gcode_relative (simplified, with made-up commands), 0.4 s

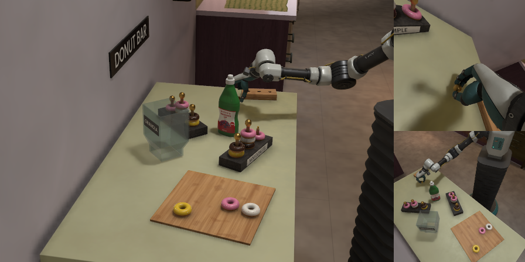R 464 -622 53, 1 -2 -100, 57 -82 3, 16, tips 15 32 124, 23 63 125, 6 63 125, -10 40 60, -21 40 54. Base. Camera 1187 1349 935, -24 -86 -45, -97 26 1

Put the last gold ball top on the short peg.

G91 G1 X-41.4 Y78.1 Z19.0 A0.1 B0.0 C6.0 S1.3
M100 (thumb) 0.0 1.0 -0.9
M100 (middle) 0.3 -0.9 -1.2
M100 (ring) -0.3 1.3 -2.9
M100 (little) -0.4 1.0 -2.3
